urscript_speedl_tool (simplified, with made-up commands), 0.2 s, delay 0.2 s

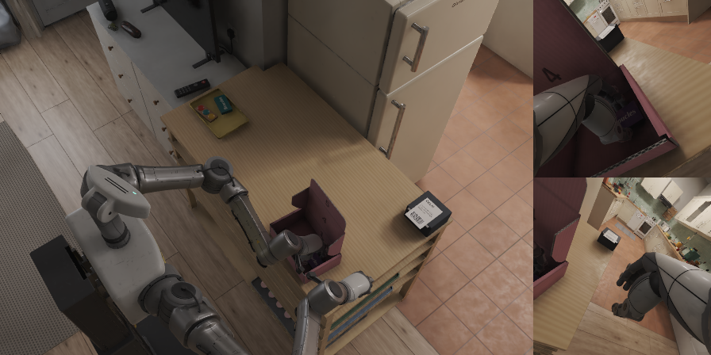R 236 1556 594, 12 99 8, 84 -14 53, 36, tips 14 25 134, 25 77 136, 6 77 135, -11 43 71. L 125 1705 773, 1 100 1, -86 1 -51, 42, tips 14 -20 135, 26 -78 136, 7 -78 136, -11 -45 62. Base. Camera 2549, -2 84 55, 100 2 0

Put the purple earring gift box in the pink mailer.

right: speedl(in_tool([0.000, 0.000, 0.000, 0.00, 0.00, 0.00]), a=5)
right: rq_move(168)
right: set_thumb([0.000, 0.000, 0.000])
right: set_index([0.000, 0.000, 0.000])
right: set_middle([0.000, 0.000, 0.000])
right: set_ring([0.000, 0.000, 0.000])
left: speedl(in_tool([-0.031, 0.046, -0.165, 0.00, 0.00, 0.00]), a=5)
left: rq_move(143)
left: set_thumb([-0.001, 0.011, 0.001])
left: set_index([0.001, -0.010, 0.001])
left: set_middle([0.000, -0.008, 0.001])
left: set_ring([0.000, 0.000, 0.000])
set_base([0.000, 0.000, 0.00])
